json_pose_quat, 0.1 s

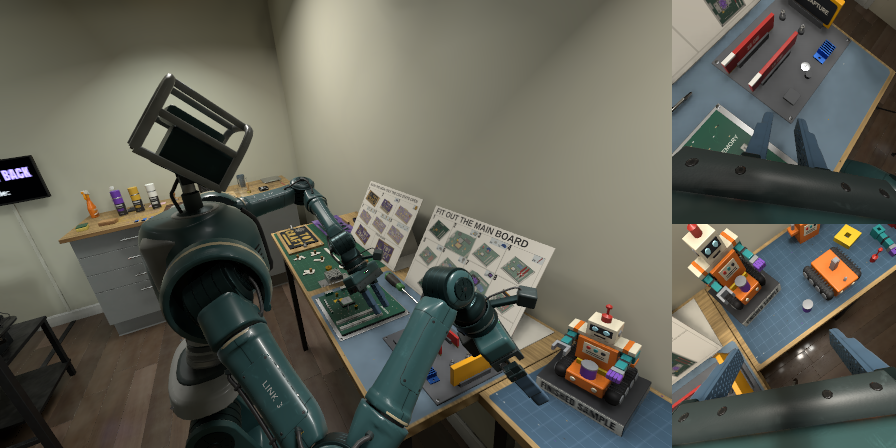R 497 -443 184, 52 -24 -82, -41 -91 1, 110. L 426 -65 93, 24 -50 -83, -90 -44 0, 29. Base. Camera 110 -732 643, 29 89 -36, 92 -36 -13
{"right": {"position": [0.497, -0.443, 0.184], "rotation": [0.068, 0.933, -0.199, 0.292], "gripper": 0.110}, "left": {"position": [0.426, -0.065, 0.093], "rotation": [0.156, 0.813, -0.504, 0.247], "gripper": 0.029}, "base": [0.000, 0.000, 0.000]}

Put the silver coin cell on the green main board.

{"left": {"position": [0.439, -0.114, 0.092], "rotation": [0.145, 0.835, -0.462, 0.260]}}
